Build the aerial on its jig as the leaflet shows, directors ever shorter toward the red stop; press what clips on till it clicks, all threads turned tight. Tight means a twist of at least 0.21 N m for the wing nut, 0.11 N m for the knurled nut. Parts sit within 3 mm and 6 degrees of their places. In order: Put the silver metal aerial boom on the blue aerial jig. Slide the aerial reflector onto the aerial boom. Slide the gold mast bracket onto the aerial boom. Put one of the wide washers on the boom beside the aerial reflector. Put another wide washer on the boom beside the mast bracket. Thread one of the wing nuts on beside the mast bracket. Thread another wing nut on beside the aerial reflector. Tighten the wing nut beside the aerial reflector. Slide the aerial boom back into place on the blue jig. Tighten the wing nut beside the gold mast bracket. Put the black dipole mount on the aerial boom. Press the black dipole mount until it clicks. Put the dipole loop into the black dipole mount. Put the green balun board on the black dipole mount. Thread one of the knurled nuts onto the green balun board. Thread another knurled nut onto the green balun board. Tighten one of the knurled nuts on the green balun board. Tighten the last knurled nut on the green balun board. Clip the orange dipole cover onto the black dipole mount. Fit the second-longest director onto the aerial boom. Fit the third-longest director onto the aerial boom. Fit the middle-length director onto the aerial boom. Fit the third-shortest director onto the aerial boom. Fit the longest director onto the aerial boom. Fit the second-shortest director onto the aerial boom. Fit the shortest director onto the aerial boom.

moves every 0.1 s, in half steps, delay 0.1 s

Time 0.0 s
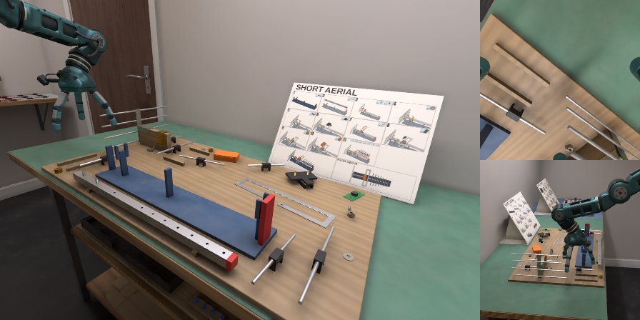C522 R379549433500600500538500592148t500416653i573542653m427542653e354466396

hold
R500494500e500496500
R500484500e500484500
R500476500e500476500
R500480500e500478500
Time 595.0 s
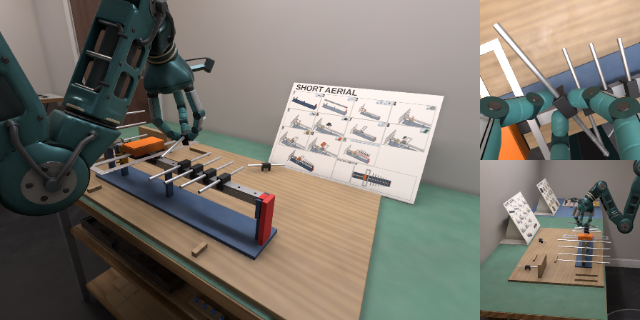C522 R470537372519597512506512401016t500484651i515509652m488507651e438535317

R477548486508532502500t501507497i486488491m507502498
R480536479504514500500t501507497i486488491m506502498
R489518486t501505498i488490493m505502499
R497504495t501504498i490491494m503502499
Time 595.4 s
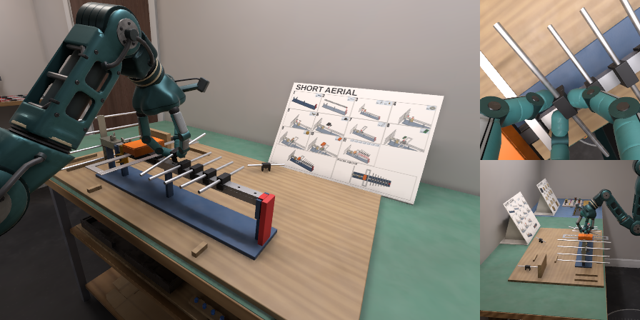C522 R466545370520597513484517403016t500484651i515509652m488507651e427537304

Rt501505498i488490493m504502499
Rt501506497i487489492m506501498
R499504498t501507497i486489492m507501498
Ri486489491m507501498
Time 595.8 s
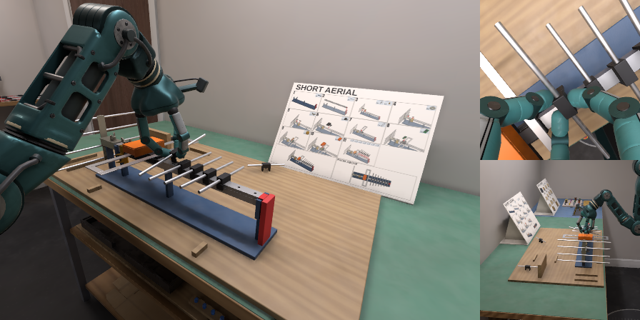C522 R466545369520597513484517403016t500484651i516509652m488507651e426537303

R499500498t501507497i486488491m506501498
R499488498t501507497i486488492m506502499e500484500
R500470500t501507497i486488492m506502499e499466498
R500454500t501504498i490491494m503502499e501454502
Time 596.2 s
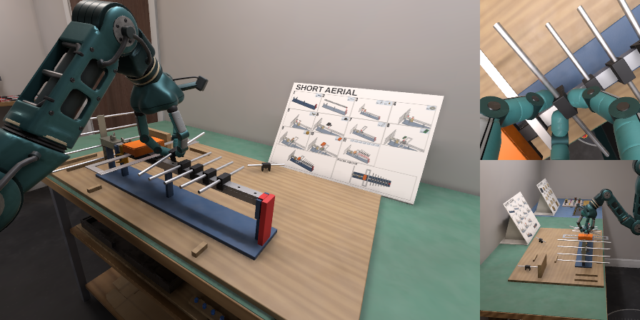C522 R466542369520597513485516403016t500484651i516509652m488507651e426534303

R500444500t501504498i490491494m504502499e506456510
R500446500t501504498i489491494m504502499e506458510
R501456502t501504498i488490493m504502499e502458503
R500462500t501504498i488490493m504502499e499458498
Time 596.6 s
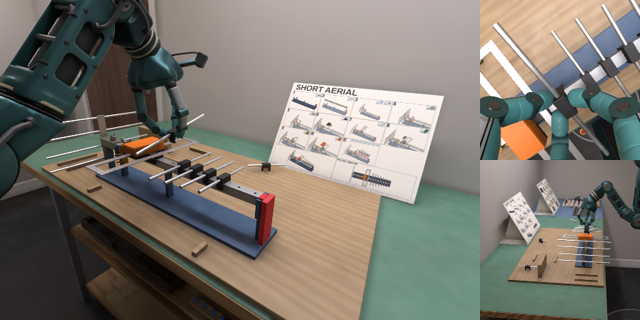C522 R466532369520597513485516403016t500483651i516509652m488507651e427525304

R500460500t501504498i488490493m504502499e499458498
R500460500t501504498i489491493m504502499e499458498
R500468500t501504498i488491493m504502499e495458492
R500484500i489491493m504502499e494470490
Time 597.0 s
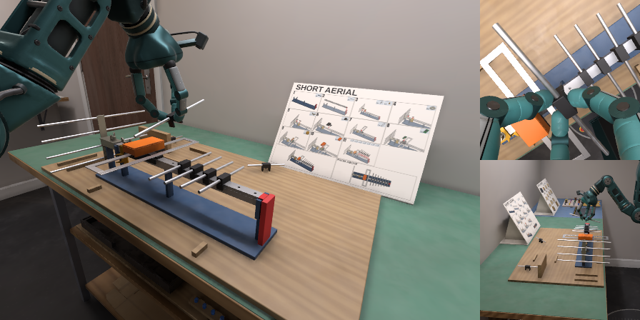C522 R466524369520597513485516403016t500483651i515509652m488507651e427516303

Rt501504499i489491494m504502499
R500500500t501504499i489491494m504502499
Rt501504498i489491493m504502499
Ri488490493m504502499
